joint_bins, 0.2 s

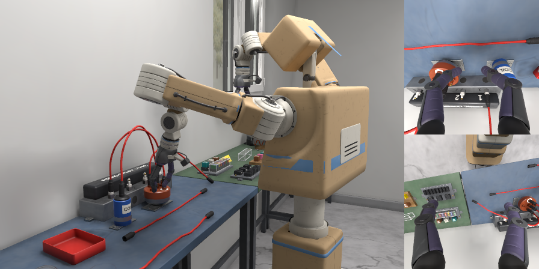R joints 152 7 -127 85 -73 62 67, 375 -165 341, 0 0 -100, 0 100 0, 126, tips 0 -74 146, 0 74 147. L joints 119 46 -117 124 -69 -5 85, 404 296 117, 31 -1 -95, -15 99 -6, 38, tips 0 27 146, 0 -27 147. Torso joints 502. Base. Camera -434 1111 465, 62 -77 -15, -78 -63 0

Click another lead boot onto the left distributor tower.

128 128 128 128 128 128 128 255 128 128 128 128 128 128 121 128 129 123 133 143 149 77 128 128 128 128 128 128 128 128 128 128
